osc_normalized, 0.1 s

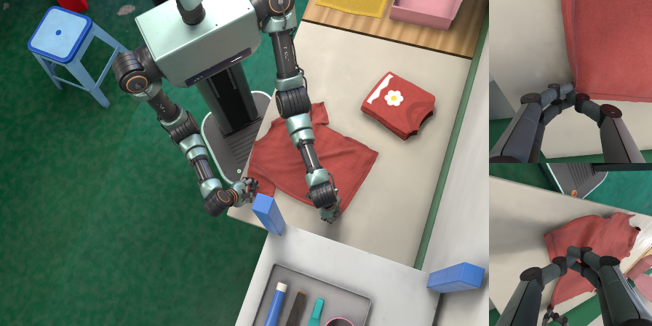R 427 -78 52, -20 53 -83, -79 41 45, 0, tips 0 -1 142, 12 3 144, -12 3 145. L 637 134 34, 11 11 -99, -55 83 4, 0, tips 0 2 142, 12 -5 145, -12 -1 144. Base. Camera 908 -46 1695, -33 -1 -94, 42 89 -16

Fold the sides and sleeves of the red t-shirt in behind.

[0.001, -0.003, 0.006, -0.020, -0.016, 0.000, 0.89, 0.000, -0.064, 0.007, 0.000, 0.051, 0.007, 0.000, 0.051, 0.007, -0.004, 0.010, 0.010, -0.046, -0.023, -0.015, 1.00, 0.000, -0.006, 0.002, 0.000, 0.008, -0.001, 0.000, 0.000, 0.000, 0.000, 0.000, 0.000]
